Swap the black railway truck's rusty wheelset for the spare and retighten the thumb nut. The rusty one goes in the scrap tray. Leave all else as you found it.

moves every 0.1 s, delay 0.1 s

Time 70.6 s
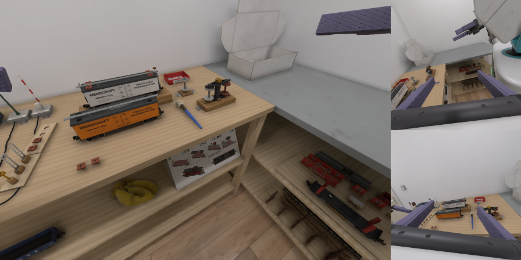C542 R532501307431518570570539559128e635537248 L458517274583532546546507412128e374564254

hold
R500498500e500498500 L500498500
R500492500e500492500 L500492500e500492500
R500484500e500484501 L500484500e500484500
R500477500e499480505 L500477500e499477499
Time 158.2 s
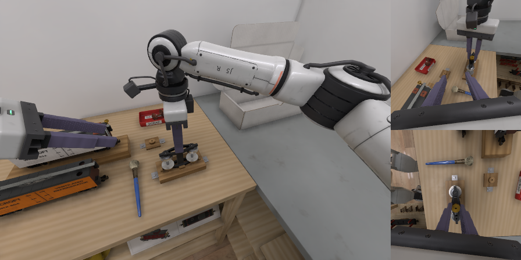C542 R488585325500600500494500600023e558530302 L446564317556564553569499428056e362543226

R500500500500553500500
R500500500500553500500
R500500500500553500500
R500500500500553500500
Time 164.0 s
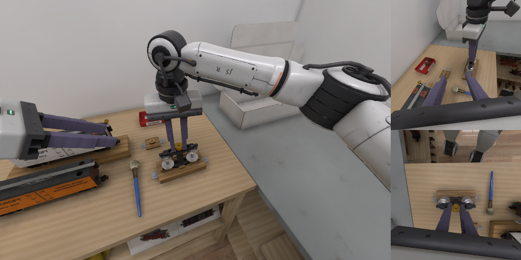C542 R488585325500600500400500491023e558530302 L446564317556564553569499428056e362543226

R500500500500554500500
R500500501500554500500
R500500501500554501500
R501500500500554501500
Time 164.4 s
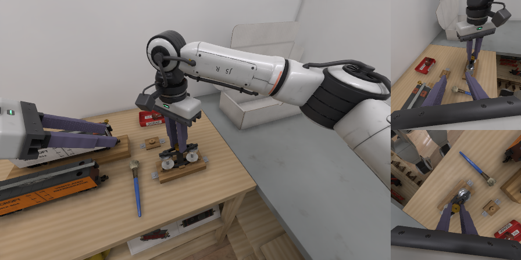C542 R487586325500600500426500567023e558530302 L446564317556564553569499428056e362543226

R501500500500554500500
R500500500500554500500
R500500500500554500500
R500500500500554500500
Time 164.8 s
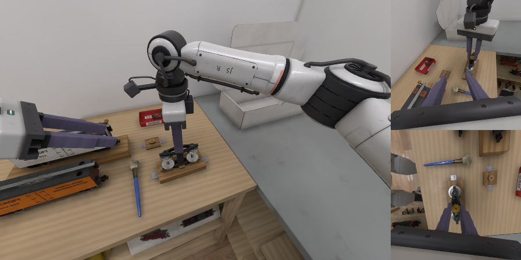C542 R488586325500600500499500600023e558529301 L446564317556564553569499428056e362543226

R500500500500554500500
R500500500500554501500
R500500500500554501500
R500500500500554500500
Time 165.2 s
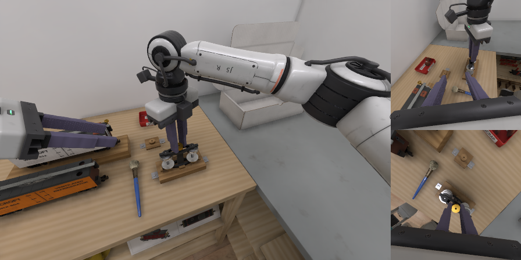C542 R488586325500600500573500568023e558528301 L446564317556564553569499428056e362543226

R500500500500554500500
R500500500500554500500
R500500500500554500500
R499500500500554500500
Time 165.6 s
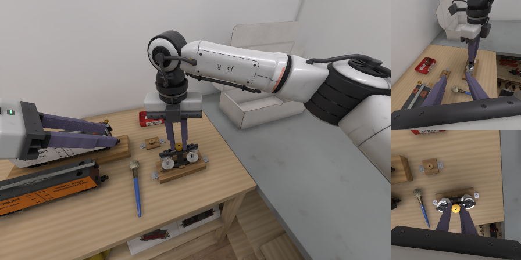C542 R488586325500600500600500493023e558527301 L446564317556564553569499428056e362543226

R499500500500554501500
R499500500500554501500
R499500500500554500500
R499500500500554500500
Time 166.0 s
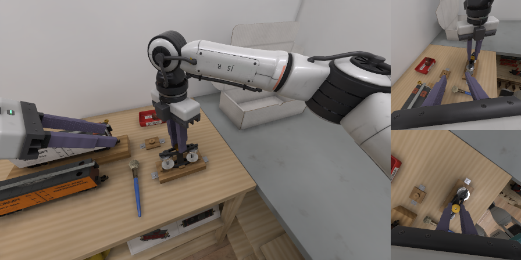C542 R488586325500600500562500422023e559526301 L446564317556564553569499428056e362543226

R500500500500550501512
R500500500500530501500
hold
hold
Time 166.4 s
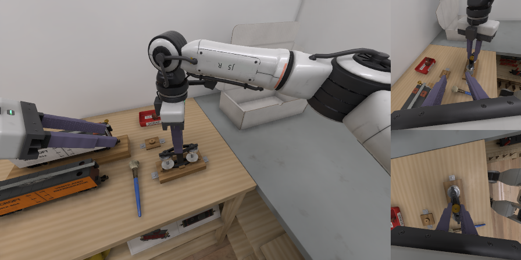C542 R488586325500600500500500400023e559525301 L446564317556564553569499428056e362543226

hold
hold
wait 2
R500500500500477500500
R500500500500454499500
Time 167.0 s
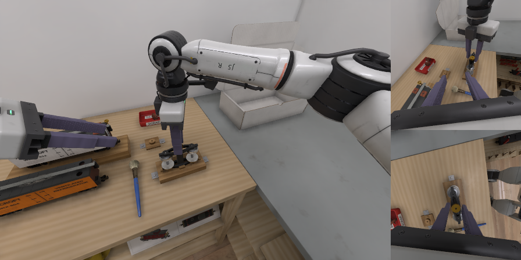C542 R488586325500600500500500400035e559525301 L446564317556564553569499428056e362543226

R500500500500447499500
R500500500500446500500
R500500500500446500500
R500500500500446500500
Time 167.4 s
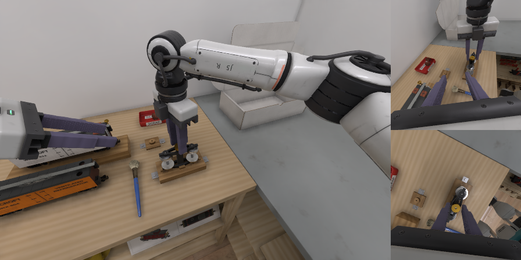C542 R488586325500600500568500427035e558526301 L446564317556564553569499428056e362543226

R500500500500446500500
R500500501500446501500
R500500500500446501500
R501500500501446500500
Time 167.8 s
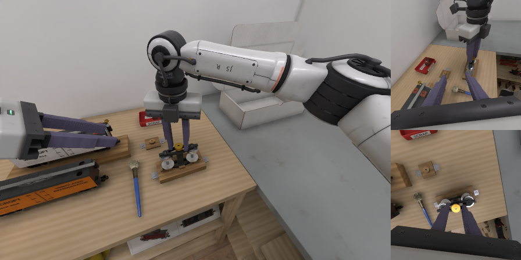C542 R487586325500600500600500501035e558527301 L446564317556564553569499428056e362543226

R500500500501446500500
R500500500500446500500
R500500500500446500500
R500500500500446500500
